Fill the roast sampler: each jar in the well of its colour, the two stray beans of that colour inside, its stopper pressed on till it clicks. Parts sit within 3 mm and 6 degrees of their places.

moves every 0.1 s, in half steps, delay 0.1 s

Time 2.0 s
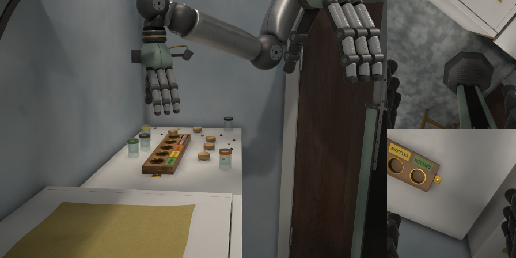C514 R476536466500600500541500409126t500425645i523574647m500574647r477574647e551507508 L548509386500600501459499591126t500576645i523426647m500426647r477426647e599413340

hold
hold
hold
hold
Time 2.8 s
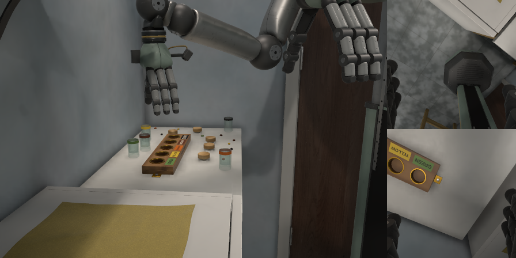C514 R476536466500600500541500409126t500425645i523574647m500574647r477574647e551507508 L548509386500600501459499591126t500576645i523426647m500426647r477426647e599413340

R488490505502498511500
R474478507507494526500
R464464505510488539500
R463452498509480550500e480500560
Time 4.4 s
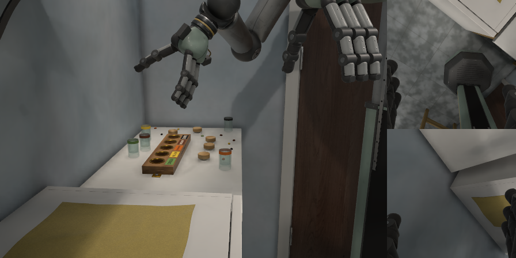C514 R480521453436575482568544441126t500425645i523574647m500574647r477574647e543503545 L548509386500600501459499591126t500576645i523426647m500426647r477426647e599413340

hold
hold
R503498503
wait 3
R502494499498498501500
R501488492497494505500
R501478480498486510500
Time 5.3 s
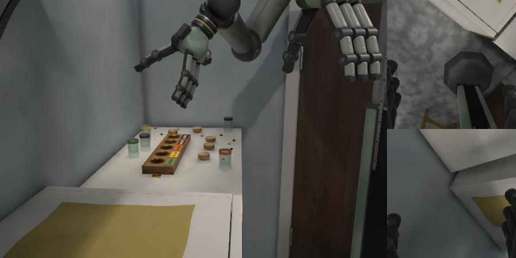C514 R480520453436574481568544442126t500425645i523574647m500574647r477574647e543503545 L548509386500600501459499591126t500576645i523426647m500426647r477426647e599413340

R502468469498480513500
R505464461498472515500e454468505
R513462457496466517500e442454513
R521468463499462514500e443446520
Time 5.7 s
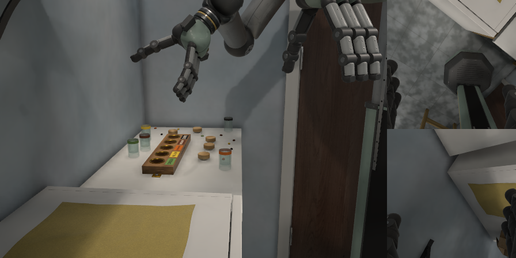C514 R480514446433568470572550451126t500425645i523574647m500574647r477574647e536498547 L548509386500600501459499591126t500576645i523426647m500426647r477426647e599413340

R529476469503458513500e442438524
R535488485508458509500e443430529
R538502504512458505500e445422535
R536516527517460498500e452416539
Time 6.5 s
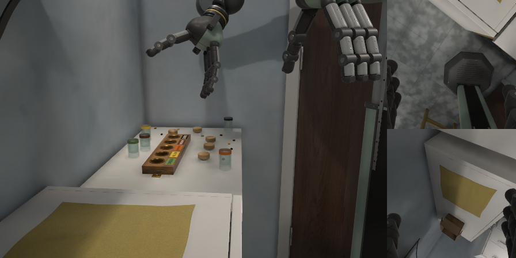C514 R494516451455573449583556507126t500425645i523574647m500574647r477574647e513461565 L548509386500600501459499591126t500576645i523426647m500426647r477426647e599413340

R520530602527494482500e496430538
R519524598525498483500e501442534
R517518589522500483500e504454529
R515512575519502486500e503464521
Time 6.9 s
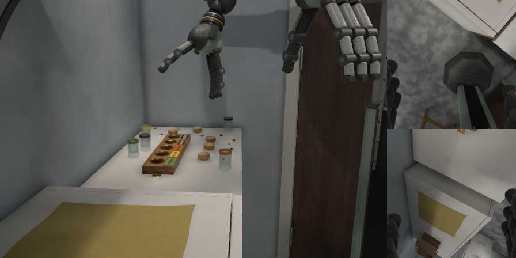C514 R498522470466586461588544520126t500425645i523574647m500574647r477574647e513451572 L548509386500600501459499591126t500576645i523426647m500426647r477426647e599413340

R513508558514504488500e505474514
R510504536509502492500e502484506
R506502516
hold
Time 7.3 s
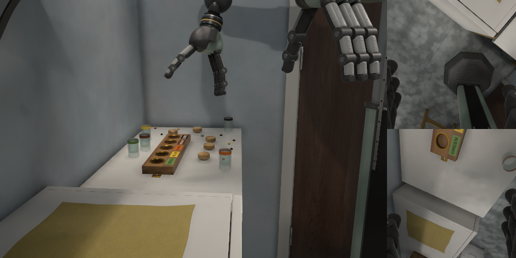C514 R501524483473592471591534522126t500425645i523574647m500574647r477574647e515445576 L548509386500600501459499591126t500576645i523426647m500426647r477426647e599413340

hold
hold
hold
hold
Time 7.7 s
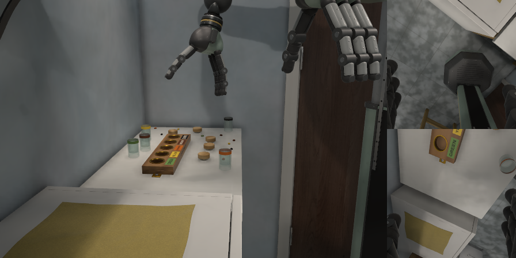C514 R501525483473592472591534523126t500425645i523574647m500574647r477574647e515445576 L548509386500600501459499591126t500576645i523426647m500426647r477426647e599413340

R502498499
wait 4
R503500500500502497500
R501504502502504493500e490488485
R495506504506506489500e482482479
R492508507508510485500e479476479
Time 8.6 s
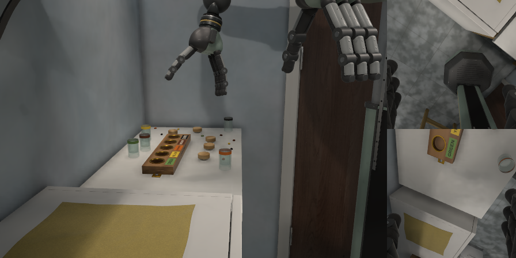C514 R501525483475593473593531522126t500425645i523574647m500574647r477574647e514444575 L548509386500600501459499591126t500576645i523426647m500426647r477426647e599413340

R491508511508512482500e479466476
R486504517510516481500e479458476
R480500526513520481500e479452473
R475494530514522483500e481450472
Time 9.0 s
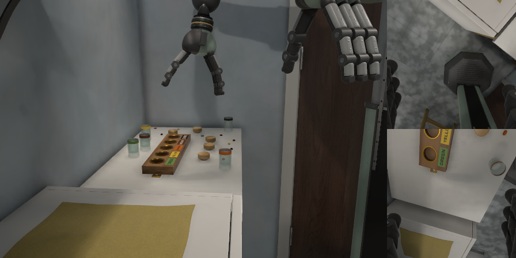C514 R498527486485597480597518514126t500425645i523574647m500574647r477574647e510437571 L548509386500600501459499591126t500576645i523426647m500426647r477426647e599413340

R471488533514522485500e485446473 Le498500501
R469484538514524485500e489446478
R469480538514524488500e492448478
R471478533511522491500e494452478
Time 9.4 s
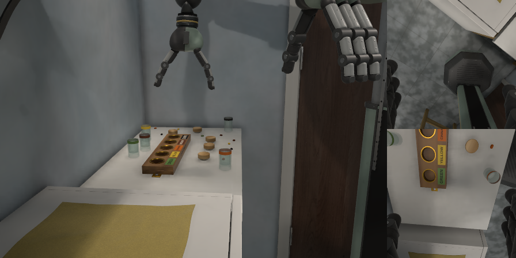C514 R492526493495600492600505498126t500425645i523574647m500574647r477574647e507425566 L548509386500600501459499591126t500576645i523426647m500426647r477426647e599413340

R475480530509520495500e497464484
R482482521507514496500e497474487
R492488512504508499500e497486487
Re498494491
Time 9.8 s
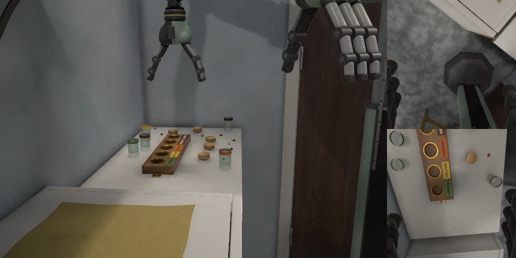C514 R486521500500600499599500484126t500425645i523574647m500574647r477574647e506417563 L548509386500600501459499591126t500576645i523426647m500426647r477426647e599413340

R503498500500500500500
hold
hold
Ri500502499r500502499
Ri500509496r500509496
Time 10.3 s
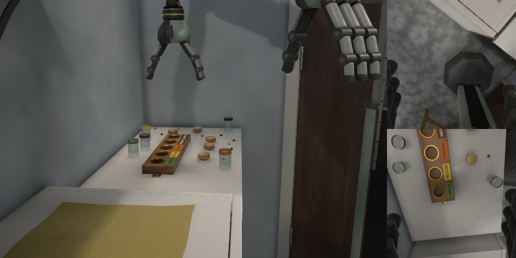C514 R486521500500600500599500483126t500425645i523574647m500574647r477574647e506416563 L548509386500600501459499591126t500576645i523426647m500426647r477426647e599413340

Ri500517491r500517491
Ri500516491r500516491
Ri500518489r500518489
Ri500514490r500514490
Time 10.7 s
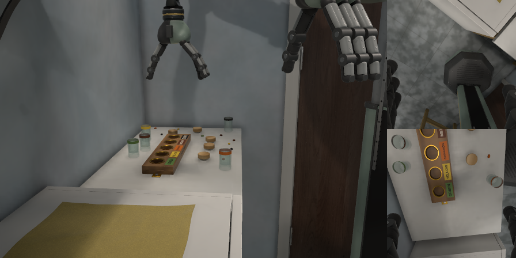C514 R486521500500600500599500483126t500424645i523593637m500574647r477593637e506416563 L548509386500600501459499591126t500576645i523426647m500426647r477426647e599413340

hold
Ri500505496r500505496
hold
B503502500
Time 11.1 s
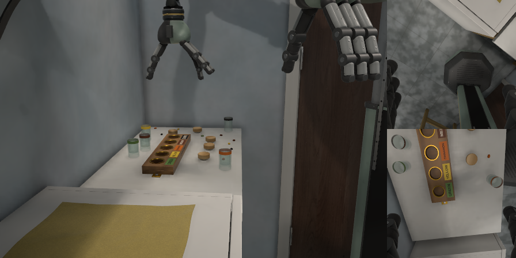C514 R486521500500600500599500483126t500424645i523603629m500574647r477603629e506416563 L548509386500600501459499591126t500576645i523426647m500426647r477426647e599413340

B512509501
B523519502
R498500491 B534528502
B541534502
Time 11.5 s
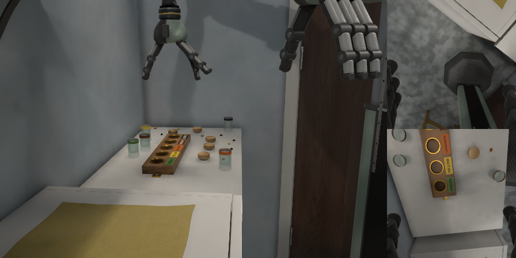C514 R482521494500600499599500483126t500424645i523603629m500574647r477603629e503416557 L545508380500600500459500591126t500576645i523426647m500426647r477426647e597413334

B543535502
B539532503
B533527502
B523519501
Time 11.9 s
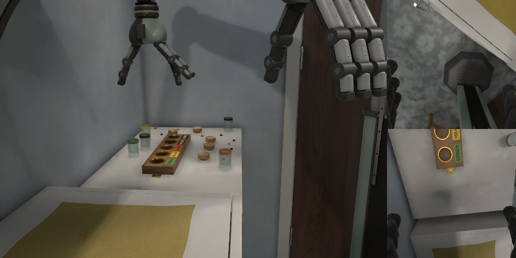C514 R471521469500600500599500484126t500424645i523603629m500574647r477603629e492416535 L534510355500600501458499591126t500576645i523426647m500426647r477426647e588413313

B511509501
hold
hold
hold
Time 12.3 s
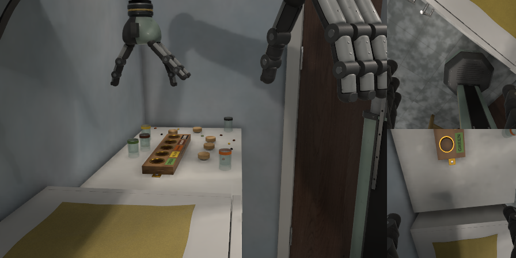C514 R469521465500600500599500484126t500424645i523603629m500574647r477603629e489416529 L532509352500600501458499591126t500576645i523426647m500426647r477426647e585413306

hold
hold
hold
hold
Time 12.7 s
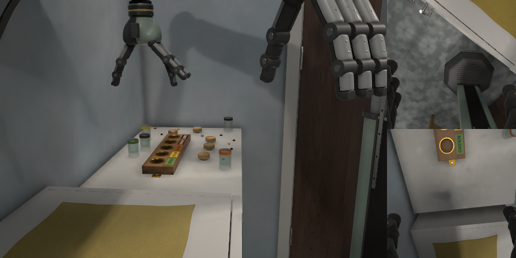C514 R469521465500600500599500484126t500424645i523603629m500574647r477603629e489416528 L532509352500600501458499591126t500576645i523426647m500426647r477426647e585413306

R505496503500500500500
hold
Rt500501500m500499500
R514500507t500504500m500496500
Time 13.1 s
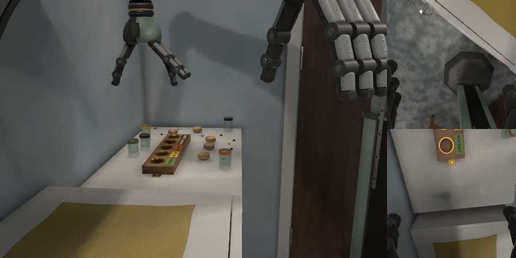C514 R469521465500600500599500484126t500425645i523603629m500574647r477603629e489416528 L532509352500600501458499591126t500576645i523426647m500426647r477426647e585413306

R532502512497500500500t500508500m500492500
R555502524494500500500t500510500m500491500
R577504534494500500500t500510500m500490500
R591512540493498498500t500509500m500490500
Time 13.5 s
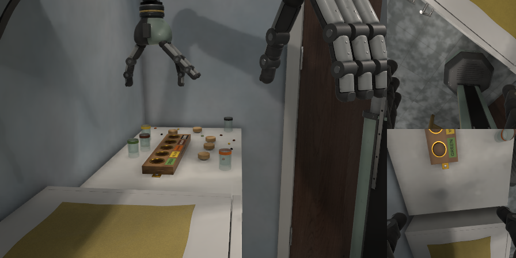C514 R477522469500600497599499484113t500434645i523603629m500564647r477603629e491417534 L532509352500600501458499591126t500576645i523426647m500426647r477426647e585413306

R593520543493498498500t500507499m500490499e541536568
R592530542492500499500t500506499m500489499e547544566
R590538539492500499500t500506500m500489500e548546561
R581550535493500498500t500507500m500489497e548544551
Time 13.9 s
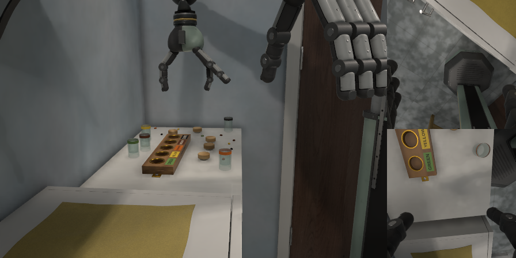C514 R497527477501600492599498485091t500442645i523603629m500551646r477603629e501424549 L532509352500600501458499591126t500576645i523426647m500426647r477426647e585413306

R577560534493500498500t500508500m500489493e547542544
R568572529493498498500t500509499m500489488e540540537
R558580527493498498500t500509498m500490487e536538529
R544588520492500499500t500509494m500496493e526534517
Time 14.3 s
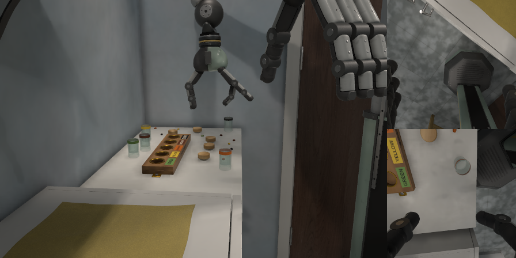C514 R512541484502599487599496486067t500451645i523603629m500535637r477603629e511434559 L532509352500600501458499591126t500576645i523426647m500426647r477426647e585413306

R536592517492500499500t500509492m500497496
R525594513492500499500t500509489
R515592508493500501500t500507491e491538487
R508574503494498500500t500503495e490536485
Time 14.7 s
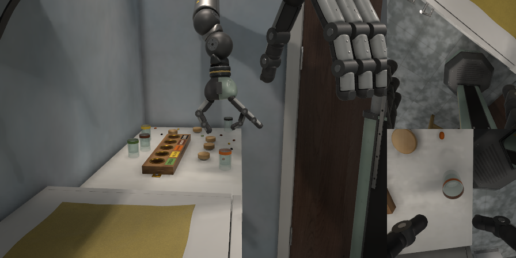C514 R519562487503598481599495486050t500463635i523603629m500531631r477603629e513441560 L532509352500600501458499591126t500576645i523426647m500426647r477426647e584413306

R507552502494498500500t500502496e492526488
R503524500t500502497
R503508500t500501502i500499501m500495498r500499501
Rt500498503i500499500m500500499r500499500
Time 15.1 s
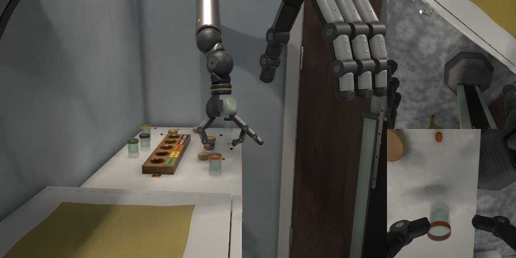C514 R519572487503598478599494487046t500467629i523603629m500531631r477603629e512447557 L532509352500600501458499591126t500576645i523426647m500426647r477426647e584413306

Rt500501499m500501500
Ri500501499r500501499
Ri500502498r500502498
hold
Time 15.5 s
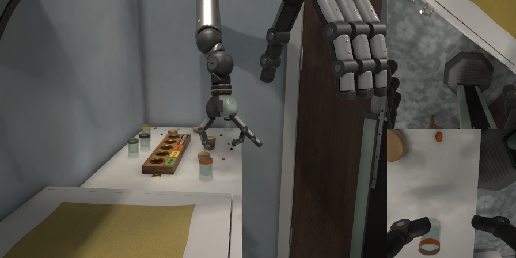C514 R519572487503598478599494487045t500467629i523599632m500530630r477599632e512447557 L532509352500600501458499591126t500576645i523426647m500426647r477426647e584413306

R499498496503502500500i500504496r500504496
R491498484506506500500i500504496r500504496
R480498467510510502500
R466498452515514502500
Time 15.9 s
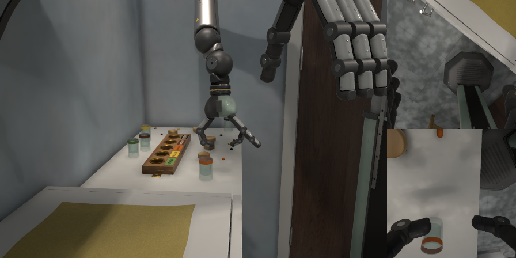C514 R518572485502598481599495484045t500468629i523599632m500531630r477599632e510448556 L532509352500600501458499591126t500576645i523426647m500426647r477426647e585413306

R459498441520518501500
R456498438521520500500
R460498445518518500500
R470498460514514501500e458510422
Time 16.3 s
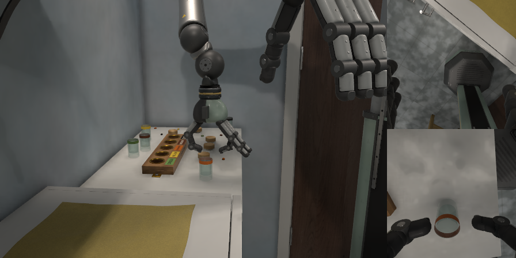C514 R508572473500600494596498470045t500468629i523599632m500531630r477599632e498454539 L532509352500600501458499591126t500576645i523426647m500426647r477426647e584413306

R485498476508510501500e474504446
Re488504474
R502500499
R503500500500500500500
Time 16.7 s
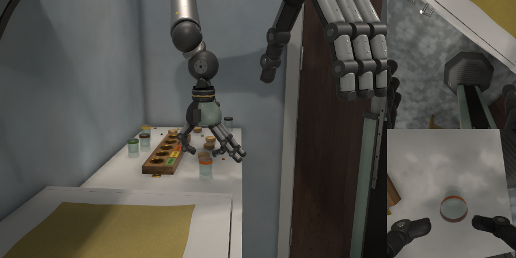C514 R505572469500600500594500465045t500468629i523599632m500531630r477599632e492455528 L532509352500600501458499591126t500576645i523426647m500426647r477426647e585413306

hold
hold
R507510505t500502500i500504497m500499500r500504497
R511522509t500501500
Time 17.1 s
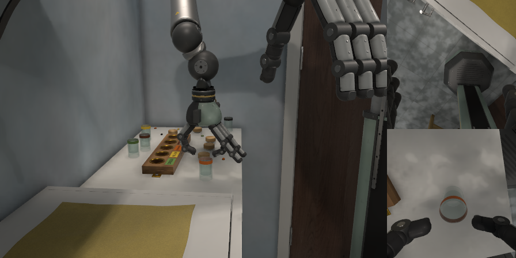C514 R505572469500600500594500465045t500468629i523599632m500531630r477599632e492455528 L532509352500600501458499591126t500576645i523426647m500426647r477426647e585413306

R511526509
R504526505t500503500m500499500
R501522502t500506500m500496500
R501514502m500492500
